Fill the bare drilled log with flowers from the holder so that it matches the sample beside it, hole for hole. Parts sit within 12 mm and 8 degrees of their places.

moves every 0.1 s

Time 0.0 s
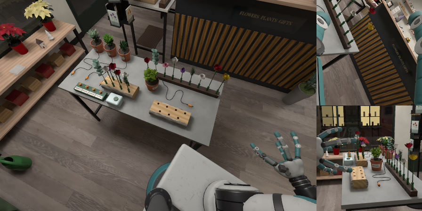C562 R632665289483519597599501517158t500410647i585472647m553573647r447573647l415472647e620554230

R499499500t500501500i498501500m499499500r501499500l502501500
Rt500503500i495502501m497496501r503496501l505502501
Rt500524507i485505505m491487505r509487505l515505505
Rt500524506i485505504m491487504r509487504l515505504
Rt500524506i485505504m491487504r509487504l515505504
Rt500524503i485505503m491487503r509487503l515505503
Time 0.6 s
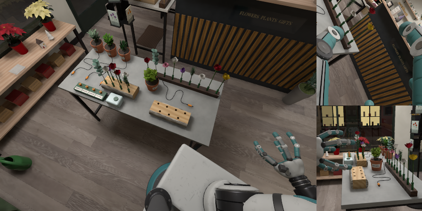C562 R632665290483519597599501517127t500434653i570477651m544560651r456560651l430477651e620554230

Rt500520501i485505502m491487502r509487502l515505502
Ri485505501m491487501r509487501l515505501
Rt500508498i485505500m490487500r510487500l515505500
Rt500507498i485505500m490488500r510488500l515505500
Rt500508497i485505499m491488499r509488499l515505499
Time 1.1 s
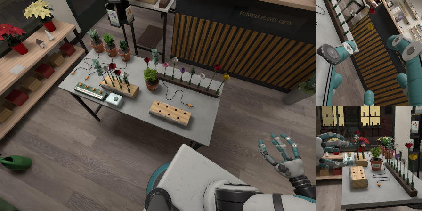C562 R632665290483519597599501517083t500456653i549484653m530542653r470542653l451484653e620554230

Rt500509496i485505498m491488498r509488498l515505498
Rt500509495i485505497m493489497r507489497l515505497
Rt500508496i488504497m494491498r506491498l512504497
Ri491503497m495493497r505493497l509503497
Ri494502497m496495497r504495497l506502497
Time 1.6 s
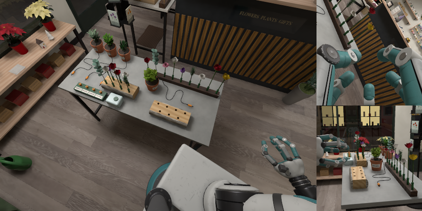C562 R632665290483519597599501517050t500468647i530490649m520527650r480527650l470490649e620554230

R499499499i496501497l504501497
Ri497501498m498498498r502498498l503501498
hold
hold
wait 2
B500504500
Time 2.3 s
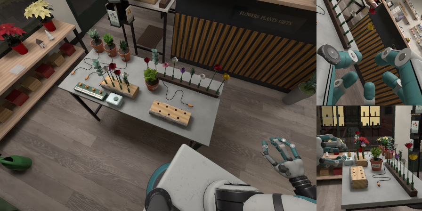C562 R632664289483519597599501517043t500469647i525492647m517523647r483523647l475492647e620553230

B500512500
B500520500
B499528500
B499535500
B499541500
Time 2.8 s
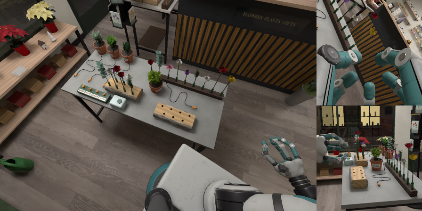C562 R631665290483519597598501517043t500469647i525492647m517523647r483523647l475492647e619553230

R498499500 B499547500
B499552501
B499557501
B499561500
B499565500
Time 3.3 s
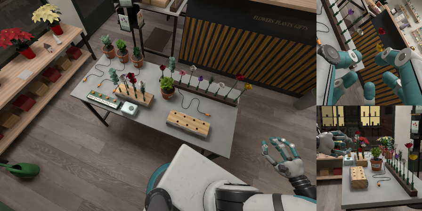C562 R632664290483519597599501517043t500469647i525492647m517523647r483523647l475492647e619553230

B499567500
B499568500
B498569500
B498569501
B499567501
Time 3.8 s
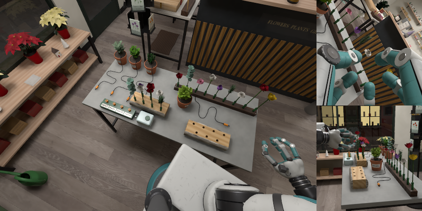C562 R632664289483519597599501517043t500469647i525492647m517523647r483523647l475492647e619553230

B499564500
B499561500
B499558500
B499553500
B499548500
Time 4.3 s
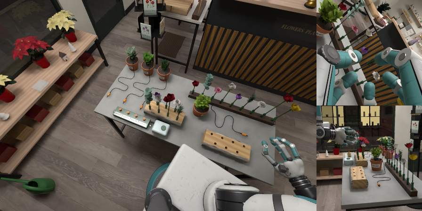C562 R632664289483519597599501517043t500469647i525492647m517523647r483523647l475492647e620553229

B499542501
B499535501
B499528500
B499520500
B500513500
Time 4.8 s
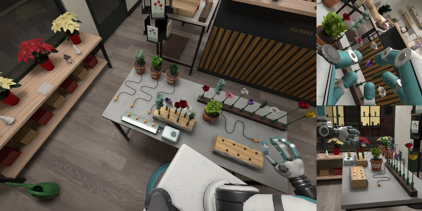C562 R632664289483519597599501517043t500469647i525492647m517523647r483523647l475492647e620553229

hold
hold
hold
hold
hold
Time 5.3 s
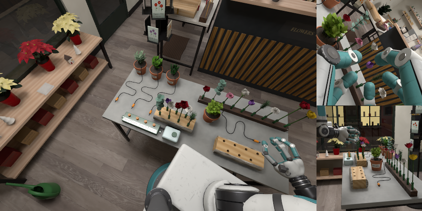C562 R632664290483519597599501517043t500469647i525492647m517523647r483523647l475492647e619553230

hold
R495502499498498501500
R490506498496495502500
R486510497493493502500
R482513496490491503500
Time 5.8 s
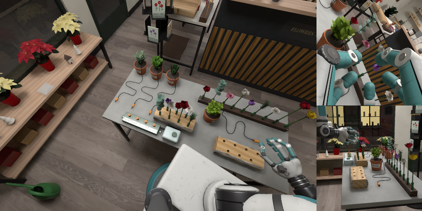C562 R628667289477524594597504523043t500469647i525492647m517523647r483523647l475492647e619553230

R479515494488489503500
R477517491487488503500
R479518488485487502500
R481519486485487501500
R483519484485488500500
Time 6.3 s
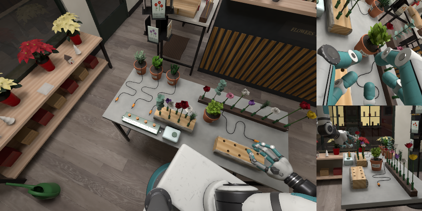C562 R617677283456544578590517541043t500469647i525492647m517523647r483523647l475492647e618551233

R485518482484489499500
R488517481484489498500
R491517480484489497500
R495517478484489496500
R498516477484489494500
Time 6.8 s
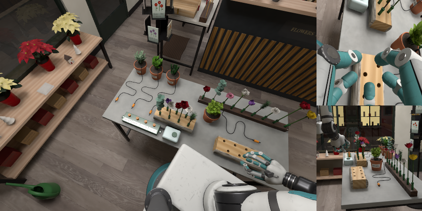C562 R611688272445565552581527552043t500469647i525492647m517523647r483523647l475492647e616550237

R502515477485490493500
R505514477485490492500
R509513478486490491500
R513512479486490490500
R516510480487490488500
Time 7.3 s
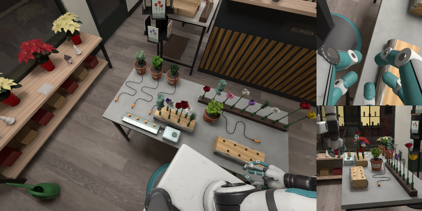C562 R615696259450583522575530559043t500469647i525492647m517523647r483523647l475492647e613548240

R519508482488491487500
R523507485490491486500
R526506487491491486500
R528503490492491485500
R530501494493491484500
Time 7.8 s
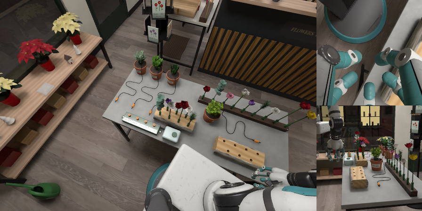C562 R629700250471596499572522566043t500469647i525492647m517523647r483523647l475492647e610546243

R532499499495491483500
R533498503497490483500
R534496508499490483500
R534493512500490483500
R532491517502490484500
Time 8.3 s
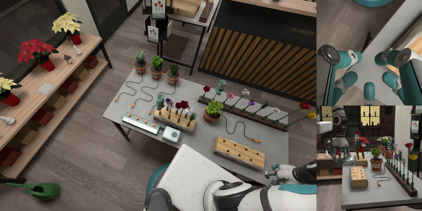C562 R648699253503600492563504578043t500469647i525492647m517523647r483523647l475492647e606544246

R530490521504490484500
R528488526505489485500
R525486530506488486500
R522484534508488487500
R517484535509488488500
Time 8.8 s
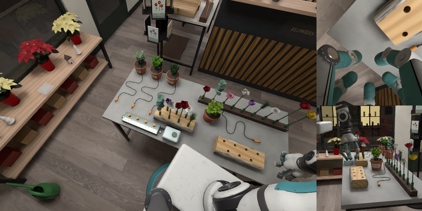C562 R664692268529596506543482588043t500469647i525492647m517523647r483523647l475492647e603542249

R510487529508490492500
R505490521506493495500
R503492517505494497500
R502492517505494497500
R501492519506493498500
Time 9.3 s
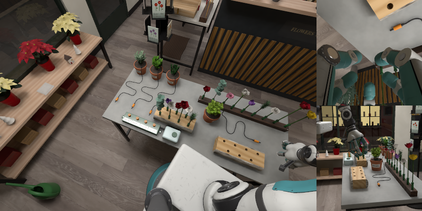C562 R668687282537590521528468591043t500469647i525492647m517523647r483523647l475492647e600540250

R498488528508490497500
R496484537510488496500
R492484536509488497500
R491487530508489499500
R491490522507491500500
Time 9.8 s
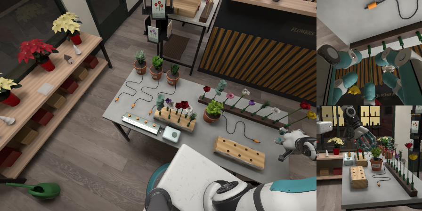C562 R665680300535584541508454588043t500469647i525492647m517523647r483523647l475492647e597539252

R493493515505493500500
R496496507
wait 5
R500499498
hold
hold
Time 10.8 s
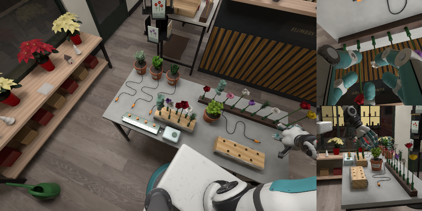C562 R663678304532582546503450587043t500469647i525492647m517523647r483523647l475492647e597539252

R501500499
R505505502501501501500
R511511505501503502500
R519519509501505504500
R525526513502507505500
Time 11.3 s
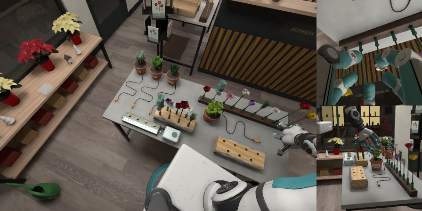C562 R670685307531583546510449586043t500469647i525492647m517523647r483523647l475492647e603543255

R529531517503509506500
R532534519504510506500
R533536521505509506500
R533536522506507505500
R533535522506505504500
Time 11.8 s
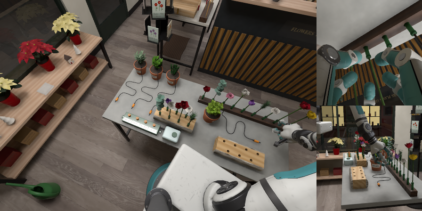C562 R687704318529583548528444578043t500469647i525492647m517523647r483523647l475492647e620563264

R533534522506503503500
R531532521505501503500
R528528519504499503500
R523521516503498502500
R518516514502498502500
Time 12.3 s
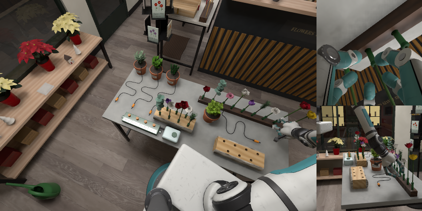C562 R701720329524581554531441574043t500469647i525492647m517523647r483523647l475492647e631586268

R513512515
R509511518
R508510520
R508510521
R507509518
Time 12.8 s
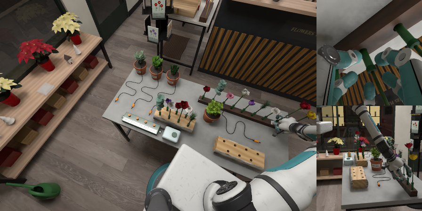C562 R707726339523581554531441574043t500469647i525492647m517523647r483523647l475492647e633598273

R505507514
R503503508
hold
R499498499
hold
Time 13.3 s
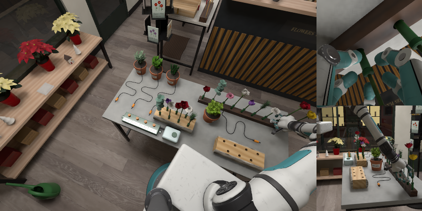C562 R708728342523581554531441574043t500469647i525492647m517523647r483523647l475492647e633603274

Ri494502501l506502501
Ri491503498l509503498
Ri489503496l511503496
Ri488504494l512504494
Ri489504495l511504495
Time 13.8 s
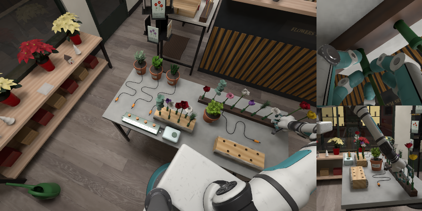C562 R708728342523581554531441574043t500469647i514495643m517523647r483523647l486496643e633603274

Ri490503496l510503496
Ri490503495l510503495
Ri490502494l510502494
hold
hold
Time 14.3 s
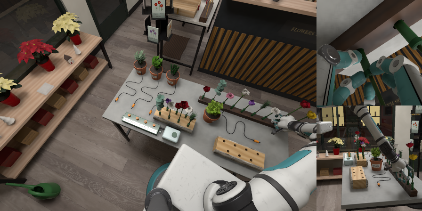C562 R708728342523581554531441574043t500469647i513498643m517523647r483523647l487498643e633603274

Ri490500495l510500495
hold
R499498500
hold
hold
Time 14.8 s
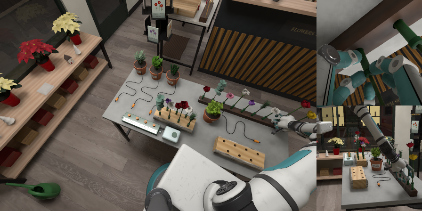C562 R708728342523581554531441574043t500469647i512497643m517523647r483523647l488497643e633603274

hold
R498490499
R498481499
R498473498
R497471495500501500500
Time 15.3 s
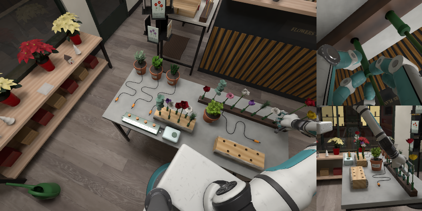C562 R708720342523580555531441574043t500469647i512497643m517523647r483523647l488497643e632597274

R493472485500505500500
R485475475500507500500
R474477468500506500500
R465480466501504501500
R457485468500501501500
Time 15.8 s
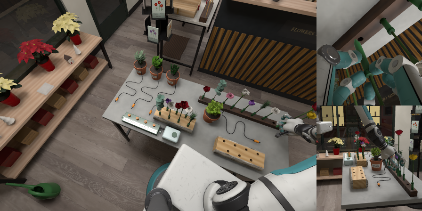C562 R696708328528580553539440570043t500469647i512497643m517523647r483523647l488497643e627576268

R453489472500497501500
R450490475500493501500
R449490477500490501500
R449491478500489500500
R449491478500488501500
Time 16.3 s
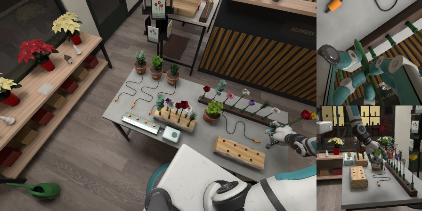C562 R669703315520580556528441575043t500469647i512497643m517523647r483523647l488497643e619561262

R448492479500488501500
R448493480500488501500
R448495480500488501500
R449497479500488501500
R450502479500489501500
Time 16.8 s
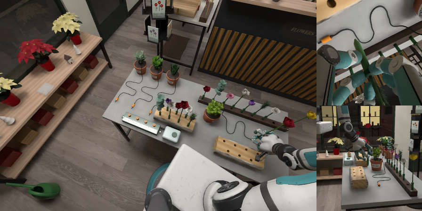C562 R642700304507581559512441580043t500469647i512497643m517523647r483523647l488497643e613552257

R453509480500489501500
R460516484500489501500
R469521488500491501500
R481521492500495501500
R491517495
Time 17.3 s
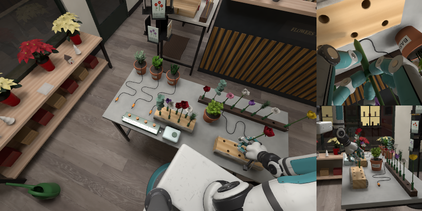C562 R625709298497581559501441581043t500469647i512497643m517523647r483523647l488497643e618557257

R497510497500499500500
hold
hold
hold
R499500502502500499500
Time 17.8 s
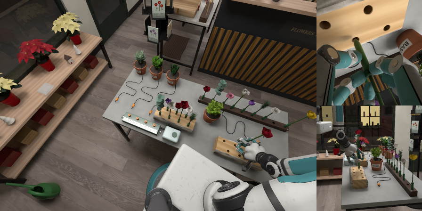C562 R625711298497581559501441581043t500469647i512497643m517523647r483523647l488497643e620559258

R499502504503500498500
R501506507502500498500
R503509509
R503511506
R501512501
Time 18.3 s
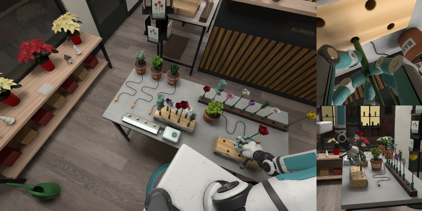C562 R626716301499579561499439579043t500469647i512497643m517523647r483523647l488497643e622564261

R499514498
R499514498
R499512498
R499509498
R499505498
